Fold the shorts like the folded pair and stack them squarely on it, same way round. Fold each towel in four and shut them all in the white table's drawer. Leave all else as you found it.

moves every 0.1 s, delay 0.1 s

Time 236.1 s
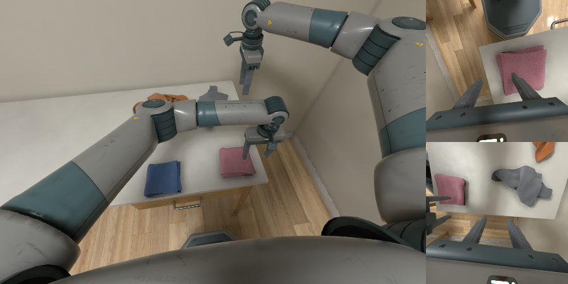C556 R536621397500600500491500600060e600551342 L549663337500600500400500491085e466591322 E492555

L508505500
L508505499
L509505500
L509504499
hold
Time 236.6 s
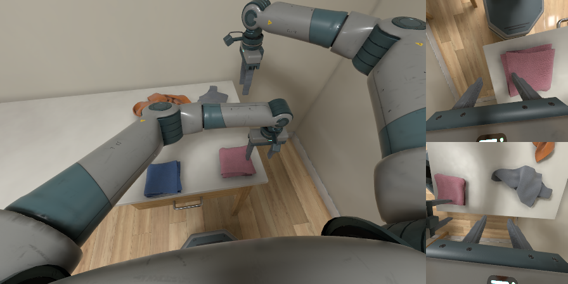C556 R536621397500600500491500600060e600551342 L553666338499600500400499491085e471592321 E492555

hold
L500499499
hold
hold
L496480500500503499500e496487506
L492462500500506499500e490476511
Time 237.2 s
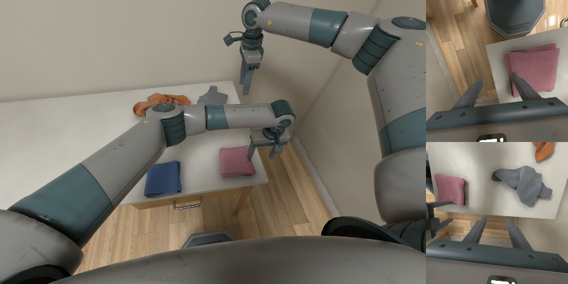C556 R536621397500600500491500600060e600551342 L554666338500600500400500491085e471592321 E492555

L482449501500508500500
L472451501500508500500
L460459503500508500500
L452467504500508500500
L446475505500509500500
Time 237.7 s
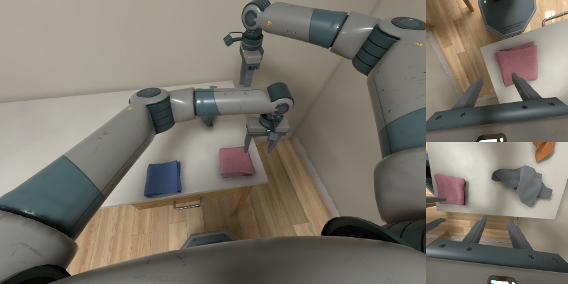C556 R536621397500600500491500600060e600552342 L545649339501600501400501502085e458582327 E492555

L444479506500509501500
L442483507500509501500
L442485507499508501500
L442486508499508500500e446489500
L442486509499508500500
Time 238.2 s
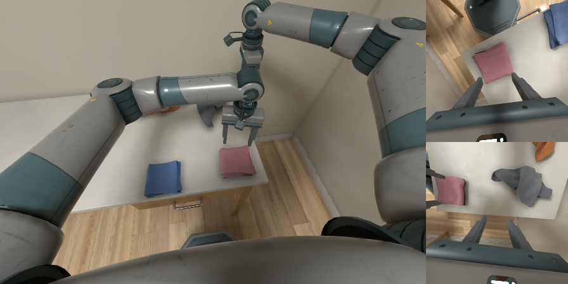C556 R536621397500600500491500600060e600552342 L522641342500600501401500514085e436578328 E492555

L442486511500508500500
L443486512500509500500
L443485514500509501500
L444485515500509501500
L444485517500508501500
